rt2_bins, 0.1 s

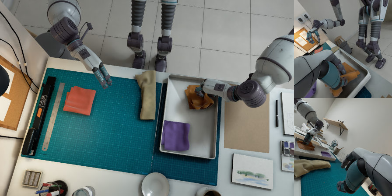R 542 -151 143, 36 35 -87, 62 61 50, 50, tips 21 23 153, 30 93 155, 6 93 155. L 508 325 42, -2 -6 -100, 27 96 -6, 12, tips 21 -42 153, 30 -74 154, 6 -74 155. Base. Camera 871 78 1038, -29 -3 -96, -14 99 1

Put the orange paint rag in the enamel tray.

0 128 128 128 128 128 128 147 128 128 128 128 128 128 128 128 128 128 127 134 123 128 129 219 128 131 128 128 125 128 128 125 128 128 128 128
